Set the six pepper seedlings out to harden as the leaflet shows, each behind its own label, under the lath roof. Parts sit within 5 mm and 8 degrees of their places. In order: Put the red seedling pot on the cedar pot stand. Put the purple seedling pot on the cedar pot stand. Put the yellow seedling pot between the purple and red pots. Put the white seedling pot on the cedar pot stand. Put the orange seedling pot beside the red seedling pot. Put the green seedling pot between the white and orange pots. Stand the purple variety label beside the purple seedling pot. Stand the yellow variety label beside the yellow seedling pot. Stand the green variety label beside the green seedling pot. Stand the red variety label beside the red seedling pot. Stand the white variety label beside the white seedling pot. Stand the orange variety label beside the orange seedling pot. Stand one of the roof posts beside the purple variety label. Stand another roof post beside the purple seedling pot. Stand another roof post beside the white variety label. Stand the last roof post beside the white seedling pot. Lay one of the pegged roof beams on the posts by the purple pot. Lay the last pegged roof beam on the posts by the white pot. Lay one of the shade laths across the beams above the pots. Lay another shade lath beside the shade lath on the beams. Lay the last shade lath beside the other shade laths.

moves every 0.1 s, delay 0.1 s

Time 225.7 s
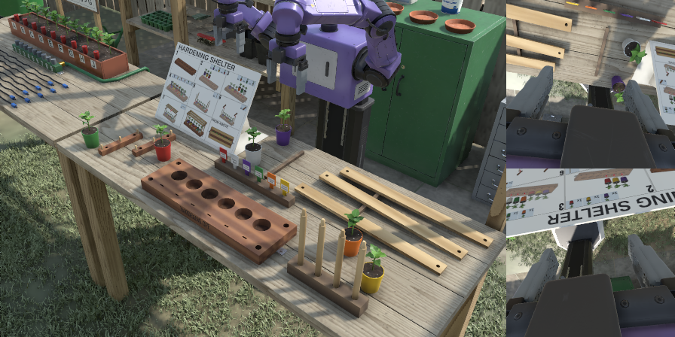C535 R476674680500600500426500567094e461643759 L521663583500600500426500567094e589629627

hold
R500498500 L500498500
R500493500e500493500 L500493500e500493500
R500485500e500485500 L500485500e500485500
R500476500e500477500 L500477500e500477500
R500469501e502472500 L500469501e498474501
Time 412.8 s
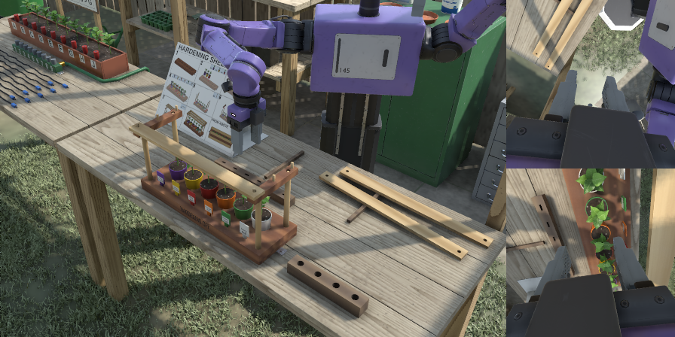C535 R497684537499600501432499427058e468634616 L605611585500600500528500596036e676594608

R582510505e524491474
R582510504501501500500e529490472
R582509504e534490470
R582509504e538491469
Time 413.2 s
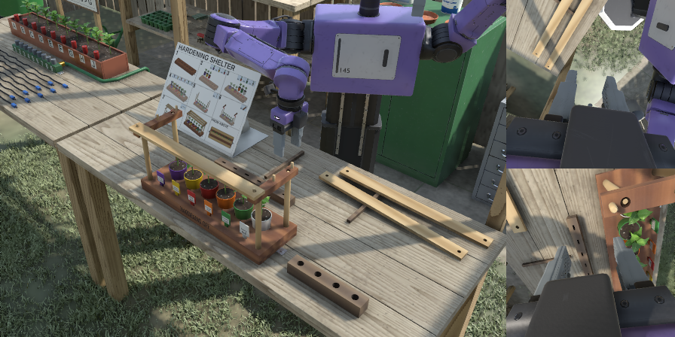C535 R524687539498600501431500427058e475631608 L605610585500600500528500596036e676594608

R582509504500501500500e542492469
R582509504e547494469
R582509504500501500500e551496470
R582509504500501500500e556498472
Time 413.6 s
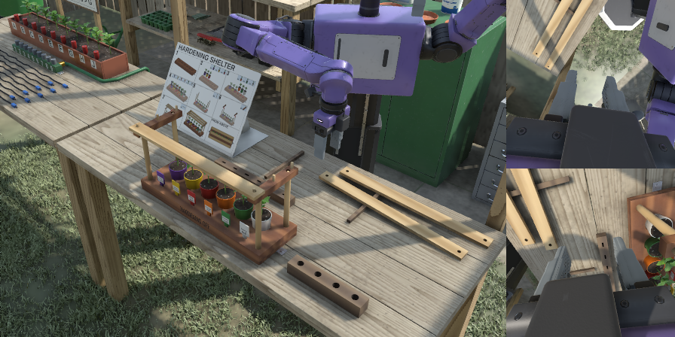C535 R551690540497600502431499428058e489628598 L605610585500600500528500596036e676594608

R581509504e559500475
R580509504e561502479
R574508504500501499500e559504483
R565507503e555506487
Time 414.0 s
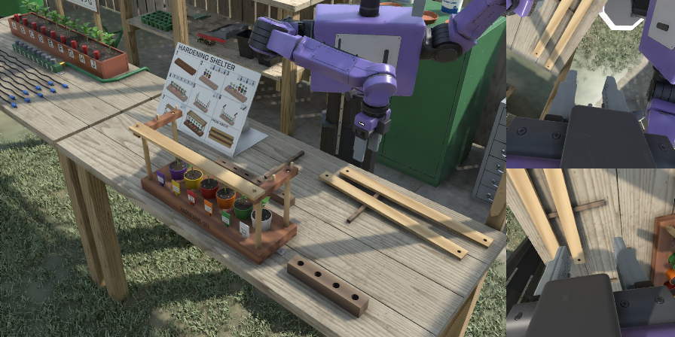C535 R577693542497600502430499429058e508628589 L605611585500600500528500596036e676594608

R552506502e545506492
R539505501500500500500e536507495
R525503500e523504498
R513501500
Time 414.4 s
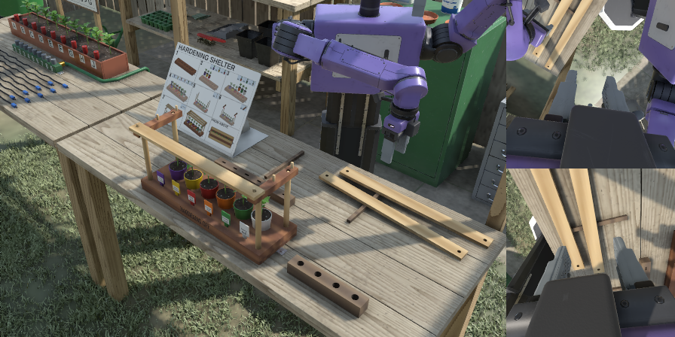C535 R594695543497600503430500429058e524630586 L605611585500600500528500596036e676594608

R505500500
hold
hold
hold
R500510500
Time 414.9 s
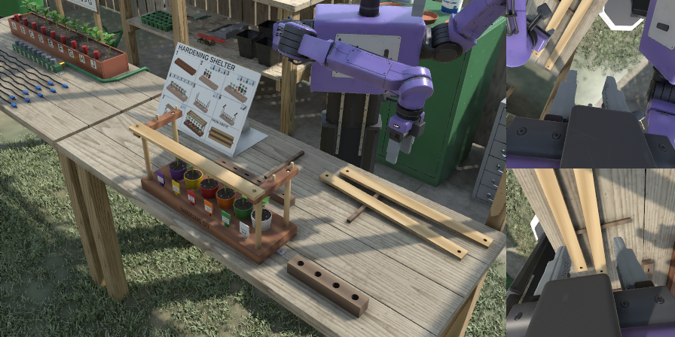C535 R596695543497600503430500429058e527630586 L605611585500600500528500596036e676594608

R500522500
R500541500
R500555500e500528493
R500566499e502536492
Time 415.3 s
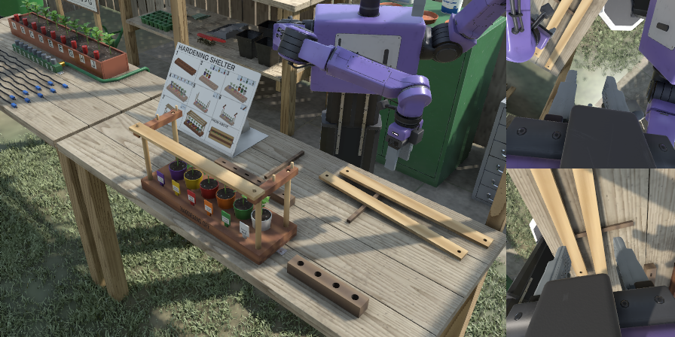C535 R596703543497600503430500429058e528632585 L605610585500600500528500596036e676594608

R500570499e503539493
R500565499e505536495
R500556500
R500542501
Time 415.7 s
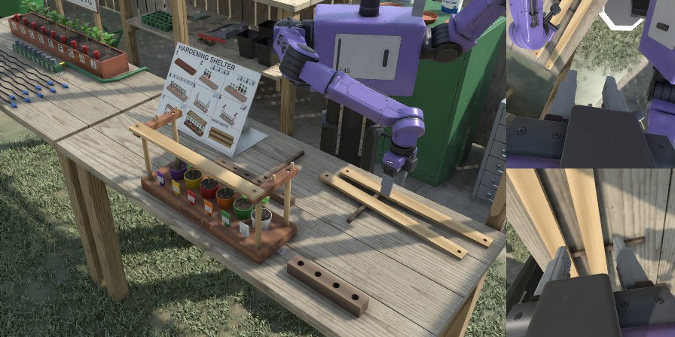C535 R596725543497600503430500429058e529644583 L605610585500600500528500596036e676594608

R500530501
R499517500
R500508500
hold
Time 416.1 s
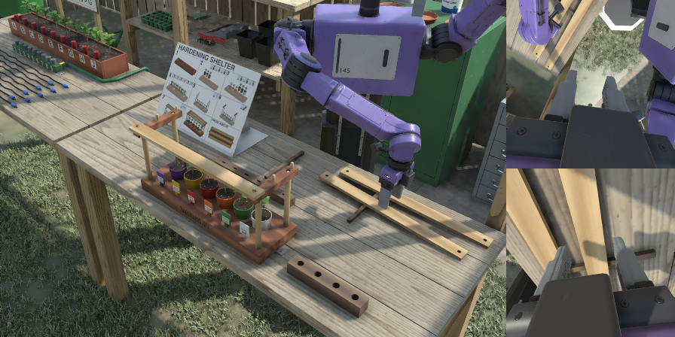C535 R596735543497600503430500429058e531651582 L605610585500600500528500596036e676594608

hold
hold
R500511500
R500521500
R500528500500500499500
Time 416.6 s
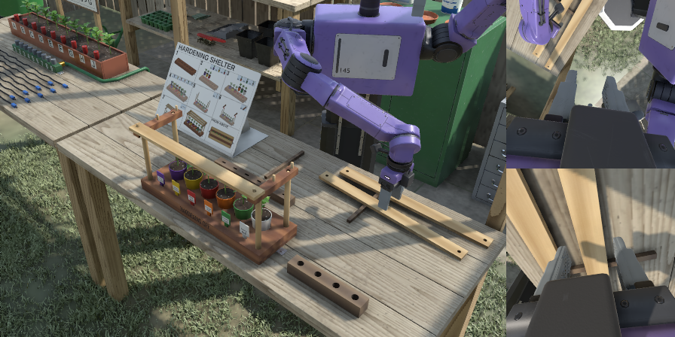C535 R596737543497600503430500429058e531651582 L605610585500600500528500596036e676594608

R500526500e503518500
R500518500
hold
hold
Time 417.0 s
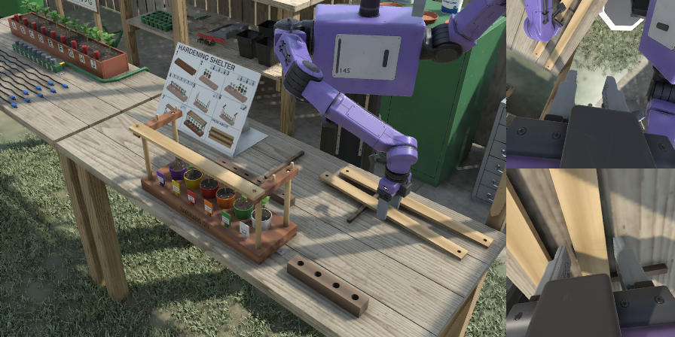C535 R597745543498600503430500429058e532656582 L605611585500600500528500596036e676594608

R500501500
R500501500500500500474
hold
hold
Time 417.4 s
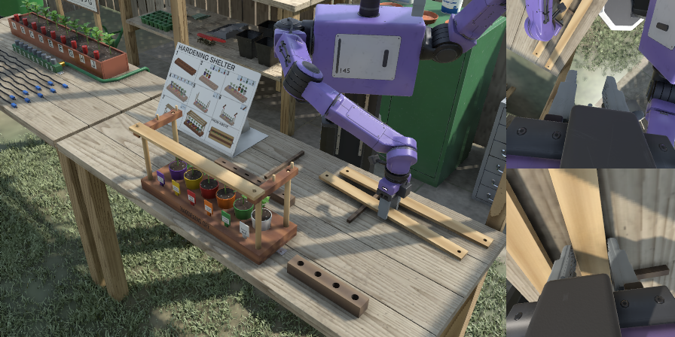C535 R597745543498600503430500429039e532657583 L605610585500600500528500596036e676594608

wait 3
R499488500500500500490
R495476501
R482461505e474472499
R466453511e456464502
